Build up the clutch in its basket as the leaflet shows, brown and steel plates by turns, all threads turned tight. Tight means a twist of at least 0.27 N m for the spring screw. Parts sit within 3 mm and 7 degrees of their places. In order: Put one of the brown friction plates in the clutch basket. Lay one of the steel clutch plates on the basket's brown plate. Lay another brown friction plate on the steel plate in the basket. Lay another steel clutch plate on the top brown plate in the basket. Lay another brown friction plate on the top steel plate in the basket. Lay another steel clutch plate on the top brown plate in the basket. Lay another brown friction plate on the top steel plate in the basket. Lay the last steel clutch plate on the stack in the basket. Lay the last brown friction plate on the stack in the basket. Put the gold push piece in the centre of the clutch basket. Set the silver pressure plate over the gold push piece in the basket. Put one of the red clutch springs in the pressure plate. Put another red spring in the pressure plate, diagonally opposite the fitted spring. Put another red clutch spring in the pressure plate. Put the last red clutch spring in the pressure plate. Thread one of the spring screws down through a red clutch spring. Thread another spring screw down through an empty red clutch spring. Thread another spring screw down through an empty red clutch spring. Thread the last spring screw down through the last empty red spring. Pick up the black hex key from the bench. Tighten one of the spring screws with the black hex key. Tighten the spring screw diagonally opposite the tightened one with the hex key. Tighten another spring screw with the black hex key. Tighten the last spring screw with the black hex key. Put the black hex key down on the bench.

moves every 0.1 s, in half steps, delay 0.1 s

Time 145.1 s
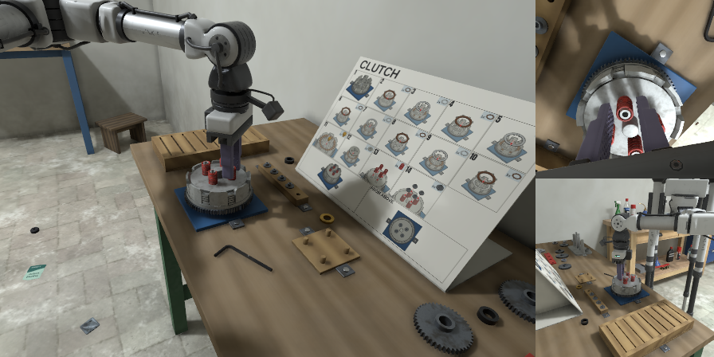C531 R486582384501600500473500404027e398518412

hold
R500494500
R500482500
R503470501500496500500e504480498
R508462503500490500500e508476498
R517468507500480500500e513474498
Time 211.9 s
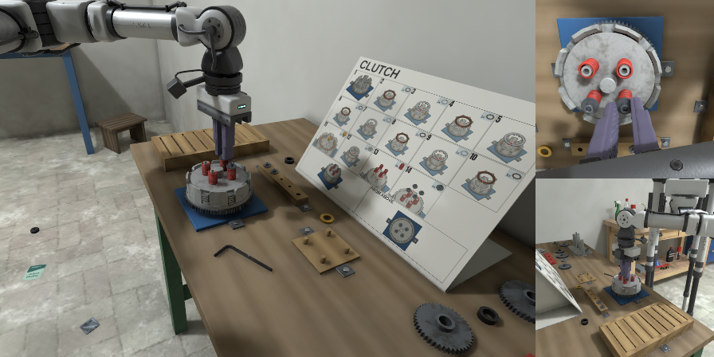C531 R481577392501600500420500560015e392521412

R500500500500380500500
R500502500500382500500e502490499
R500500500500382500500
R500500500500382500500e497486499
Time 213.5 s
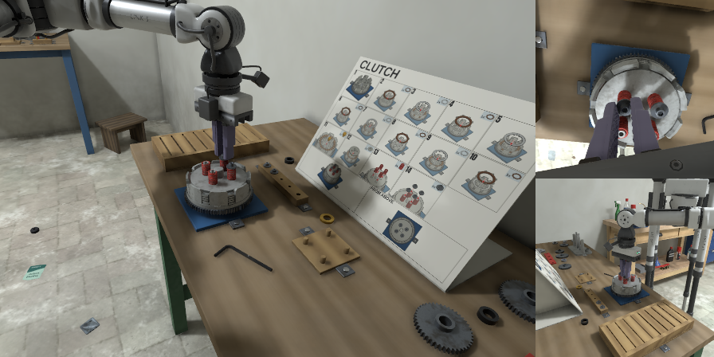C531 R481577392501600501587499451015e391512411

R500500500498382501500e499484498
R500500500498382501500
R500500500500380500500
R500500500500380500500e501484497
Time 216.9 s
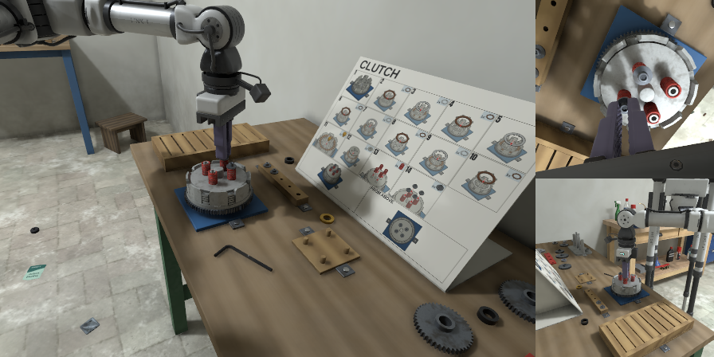C531 R481577392501600500448500414009e391518411

R503502501502622499500e504504500
R502502499501622497500
R502502499499620498500
R502502499500620500500e503510501
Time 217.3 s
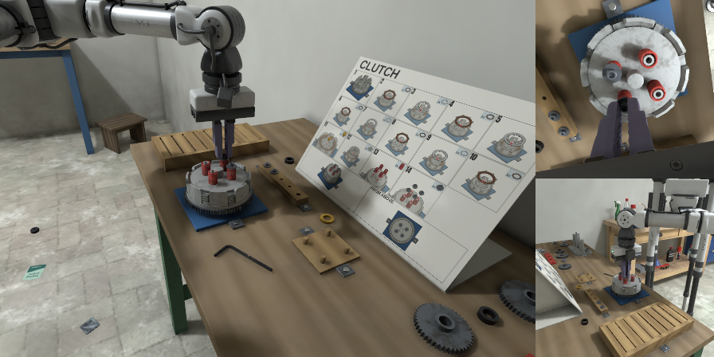C531 R481577392501600500402501480009e391520411

R502502499500620500500
R502502499500620500500e498502501
R502502499499620498500
R500502500499620498500e502504499
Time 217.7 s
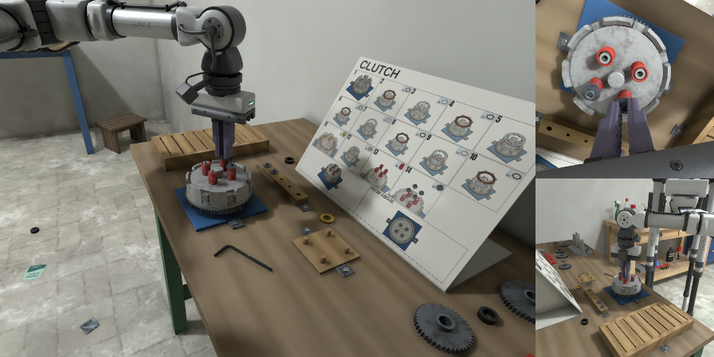C531 R481577392500600500418500558009e391521412

R500502500500620500500
R500502500500618500500e498506501
R500502500500616500500
R500502500500582500500
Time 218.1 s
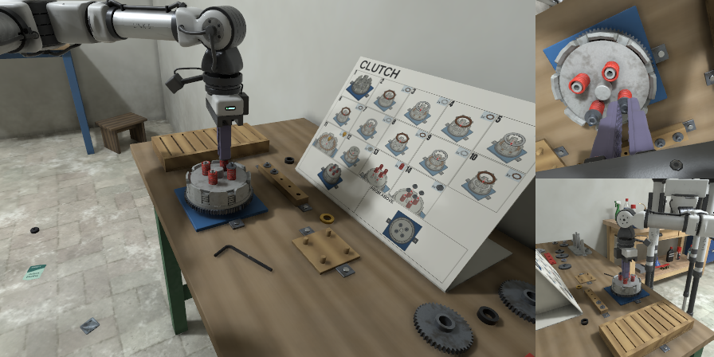C531 R481577392501600500486500599009e392522412

R500502500500540500500
hold
hold
R500502500500498500510
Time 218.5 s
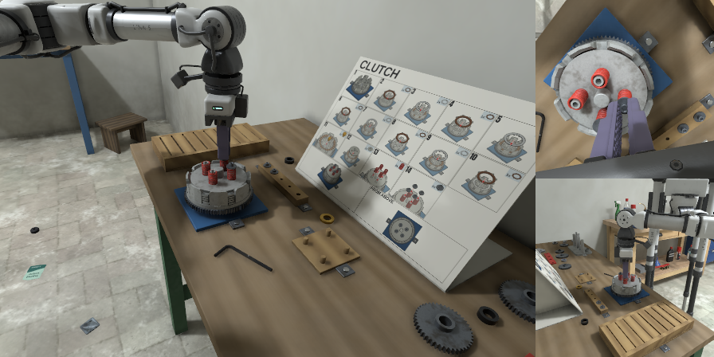C531 R481577392501600500504500600009e392523412

hold
hold
hold
R500498500500496500500
R500498500500464500500e502488499
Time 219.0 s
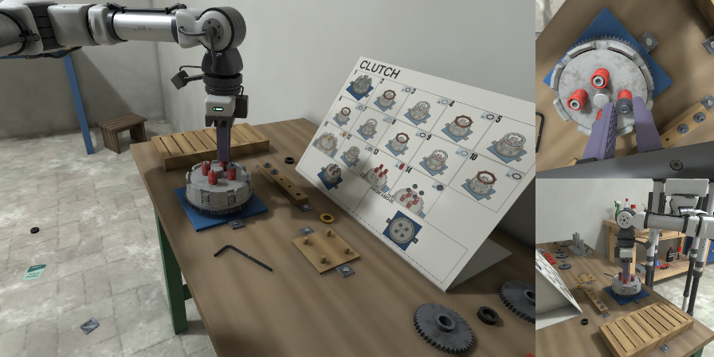C531 R481577392501600500503500600019e392523412

R500496500500424500500
R500496500500396500500
R500494500500388500500e500494500
R500496500500388500500
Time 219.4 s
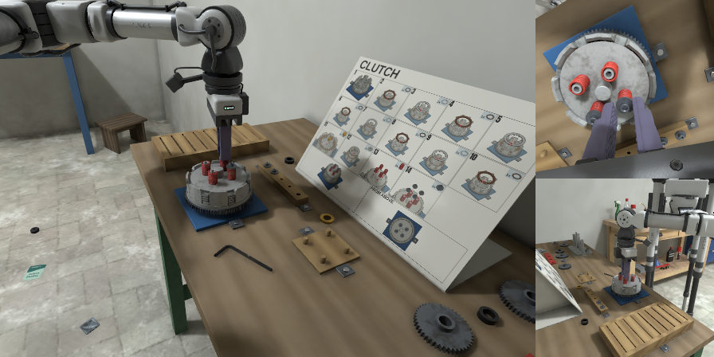C531 R481577392501600500453500588019e392521412

R500496500500388500500e502488499
R500498500500388500500
R501496502500388500500e497484499
R500496500500388500500
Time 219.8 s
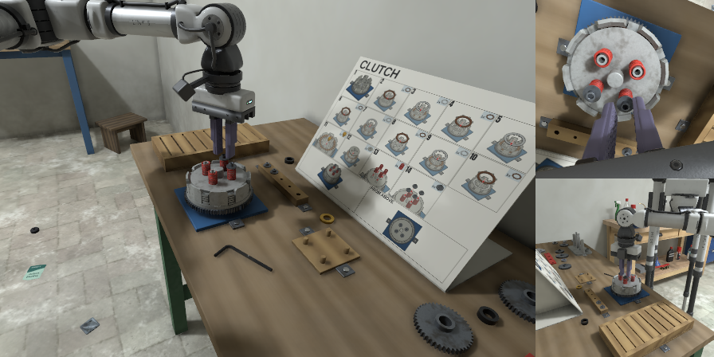C531 R481576392501600500405501530019e391519411

R500496500500388500500
R500496500500388500500e497488499
R500496500498388501500
R500494500498388501500e499482498
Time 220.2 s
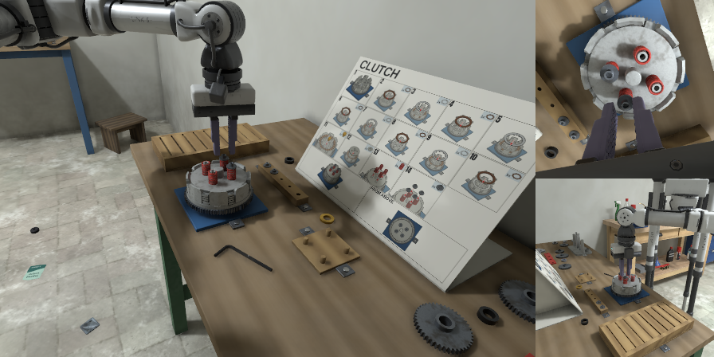C531 R481575392501600500411501455019e391517411

R500494500500388500500
R500496500500388500500
R500496500500388500500e499484498
R500496500500388500500
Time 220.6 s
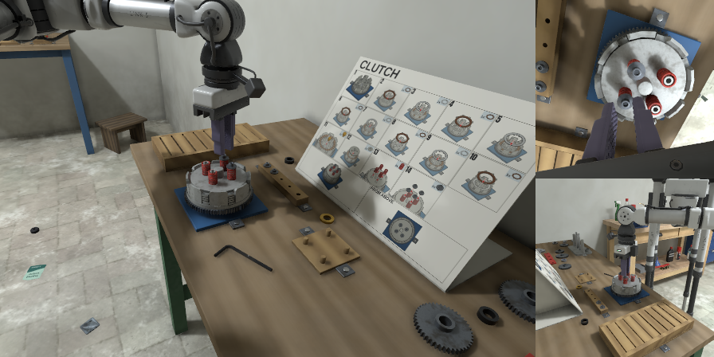C531 R481574392501600500467500405019e391514411

R500496500500388500500e501478497
R500496500498388501500
R500496500498388501500e501480497
R500496500500388500500
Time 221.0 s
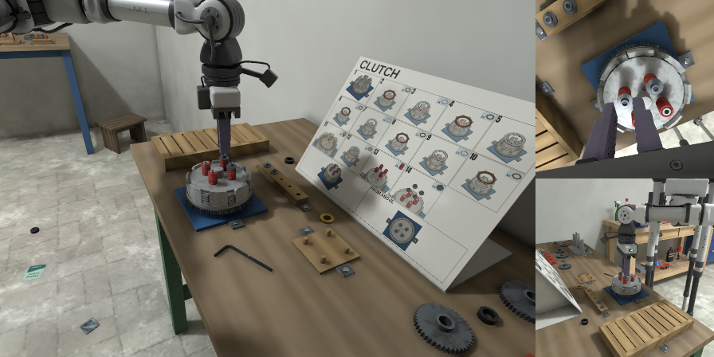C531 R481573392501600500543499410019e391510411

R500494500500390500500e500476496
R504492503500418500500
R511488508500454500500
R526492516500474500500
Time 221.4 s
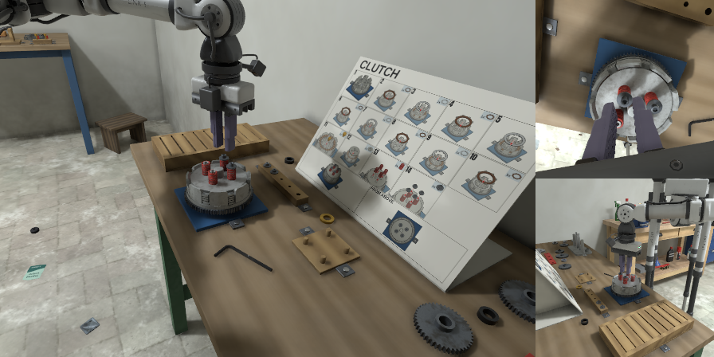C531 R481572393501600501589499453019e392507410

R536502527500472500500
R543516532500466500500
R546524533500462500500
R546528533500462500500
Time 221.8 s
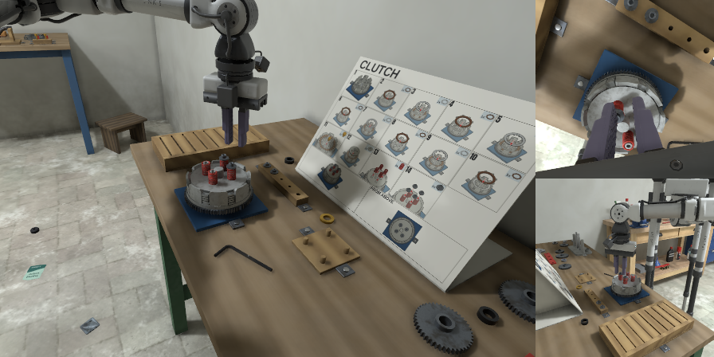C531 R489573398501600500596499473019e399508411

R546532533500464500500e544512502
R546536533500464500500e547510501
R546540533500462500500e547518501
R546544533500462500500
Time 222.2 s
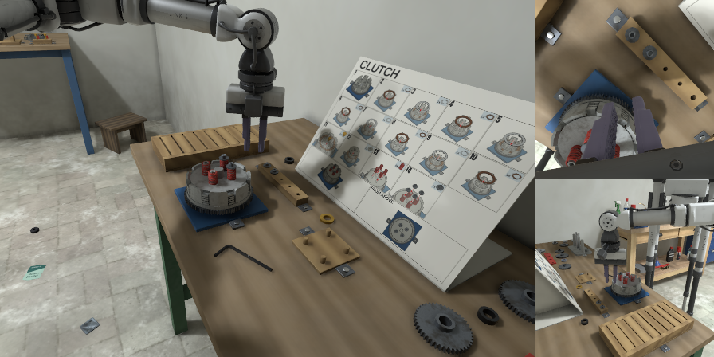C531 R498580404500600500600500498019e408511411

R546548533500464500500
R539544528502470499500
R529536521502476499500
R515522512502486499500
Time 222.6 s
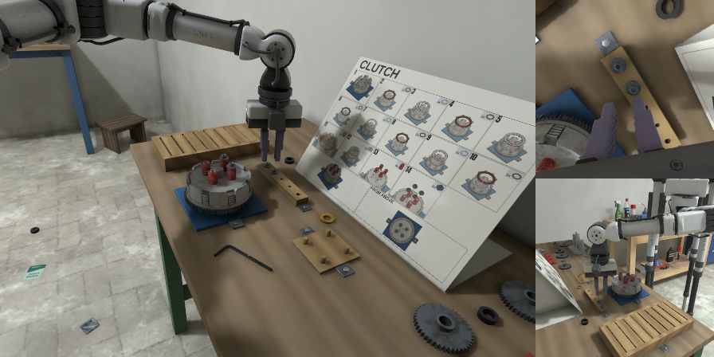C531 R506589410500600500598500522019e416517411

R507508505500494500500
hold
hold
R500500500
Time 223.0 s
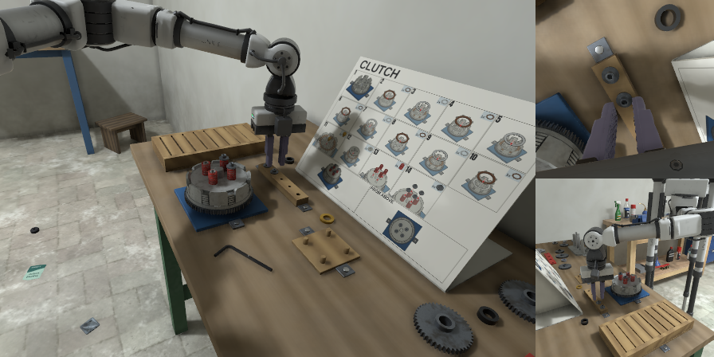C531 R508591411500600500597500526019e417518411

R500504500
R500510500
R500518500
R500520500
R500518500e500504500
